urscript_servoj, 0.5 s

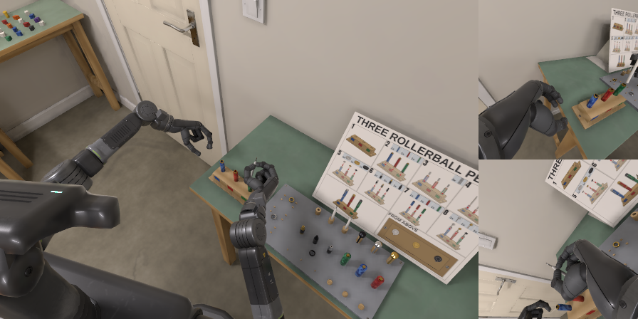R joints 11 13 -23 124 -21 -49 134, 533 -113 150, 77 64 1, 62 -74 -26, 0, tips 18 37 106, 20 53 108, 6 45 64, -10 42 57, -21 41 52. L joints 67 24 -54 51 104 -65 -11, 614 90 59, -37 -56 -74, -84 55 1, 30, tips 15 -25 124, 23 -69 125, 6 -69 125, -10 -40 66, -21 -39 60. Torso joints 244. Base. Camera 17 -259 868, 57 21 -79, 29 -96 -5
servoj([0.1900, 0.2316, -0.3985, 2.1569, -0.3611, -0.8564, 2.3410]) # right
rq_move(255) # right
set_thumb([0.018, 0.037, 0.106]) # right
set_index([0.020, 0.053, 0.108]) # right
set_middle([0.006, 0.045, 0.064]) # right
set_ring([-0.010, 0.042, 0.057]) # right
set_little([-0.021, 0.041, 0.052]) # right
servoj([1.1757, 0.4254, -0.9406, 0.8927, 1.8106, -1.1262, -0.1901]) # left
rq_move(176) # left
set_thumb([0.015, -0.025, 0.124]) # left
set_index([0.023, -0.069, 0.125]) # left
set_middle([0.006, -0.069, 0.125]) # left
set_ring([-0.010, -0.040, 0.066]) # left
set_little([-0.021, -0.039, 0.060]) # left
set_torso([0.244])
set_base([0.000, 0.000, 0.0000])

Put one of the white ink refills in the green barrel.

servoj([0.1580, 0.2021, -0.3858, 2.1337, -0.4157, -0.7872, 2.3752]) # right
set_thumb([0.018, 0.040, 0.105]) # right
set_index([0.020, 0.049, 0.105]) # right
set_middle([0.006, 0.044, 0.065]) # right
set_ring([-0.010, 0.042, 0.058]) # right
set_little([-0.021, 0.040, 0.053]) # right
rq_move(175) # left
set_thumb([0.015, -0.024, 0.124]) # left
set_middle([0.006, -0.070, 0.125]) # left
set_ring([-0.010, -0.040, 0.067]) # left
set_little([-0.022, -0.039, 0.060]) # left
